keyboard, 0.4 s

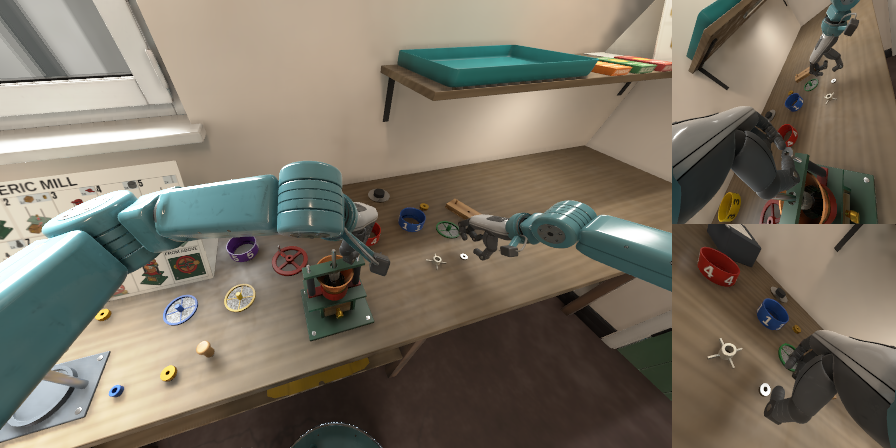R 364 477 389, -1 100 4, -27 -4 96, 19, tips 17 23 106, 17 71 107, 6 43 74. L 42 340 269, 2 100 3, -50 4 -87, 6, tips 18 -32 107, 18 -60 108, 7 -45 62. Base. Head 0 45. Camera 522, 0 71 71, 100 0 0

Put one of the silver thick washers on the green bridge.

R> f6 L> q1 x6
